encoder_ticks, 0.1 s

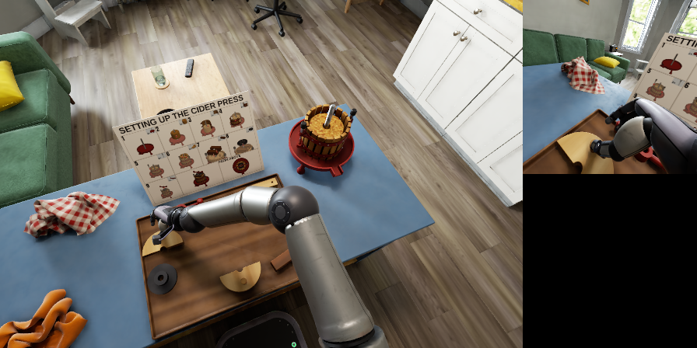R joints 104 5 44 84 32 10 -41, 541 162 95, -14 55 -82, 97 24 0, 20, tips 13 17 105, 13 62 105, 5 36 62, -8 34 55. Torso joints 731. Base. Camera 208 -47 850, 46 -18 -87, -36 -93 0
3234,2105,2554,3000,2416,2158,1587,20,13,17,105,13,62,105,5,36,62,-8,34,55,731,0,0,2048

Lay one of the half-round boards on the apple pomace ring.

3233,2105,2554,3000,2415,2158,1586,20,13,17,105,13,62,105,5,36,61,-8,34,55,731,0,0,2048
